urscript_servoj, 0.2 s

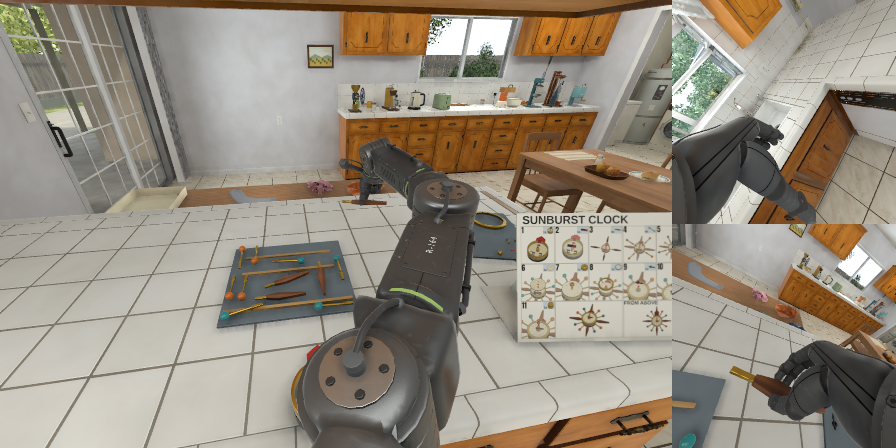R joints 75 111 -77 52 79 -57 41, 165 -870 206, 17 -1 -99, -3 -100 1, 18, tips 13 24 104, 20 54 105, 5 56 105, -8 33 49, -17 32 45. L joints -2 119 25 105 108 -68 27, 467 358 389, 0 0 -100, -100 0 0, 81, tips 13 10 103, 18 -89 104, 3 -90 105, -11 -90 102, -24 -88 86. Torso joints 796. Base. Head -77 30. Camera 72 -90 571, 19 -84 -50, -98 -22 0
servoj([1.3070, 1.9312, -1.3399, 0.9108, 1.3814, -0.9893, 0.7227]) # right
rq_move(197) # right
set_thumb([0.013, 0.024, 0.104]) # right
set_index([0.020, 0.054, 0.105]) # right
set_middle([0.005, 0.056, 0.105]) # right
set_ring([-0.008, 0.033, 0.049]) # right
set_little([-0.017, 0.032, 0.045]) # right
servoj([-0.0402, 2.0777, 0.4319, 1.8325, 1.8871, -1.1830, 0.4754]) # left
rq_move(0) # left
set_thumb([0.013, 0.010, 0.103]) # left
set_index([0.018, -0.089, 0.104]) # left
set_middle([0.003, -0.090, 0.105]) # left
set_ring([-0.011, -0.090, 0.102]) # left
set_little([-0.024, -0.088, 0.086]) # left
set_torso([0.796])
set_base([0.000, 0.000, 0.0000])
set_head([-1.3474, 0.5219])

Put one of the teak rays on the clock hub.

servoj([1.4147, 2.1263, -1.4858, 1.2621, 1.5060, -0.8953, 0.5535]) # right
rq_move(244) # right
set_thumb([0.014, 0.041, 0.098]) # right
set_index([0.019, 0.045, 0.102]) # right
set_middle([0.005, 0.047, 0.102]) # right
set_ring([-0.008, 0.034, 0.049]) # right
set_base([0.000, 0.000, -0.0003])
set_head([-1.3456, 0.5222])
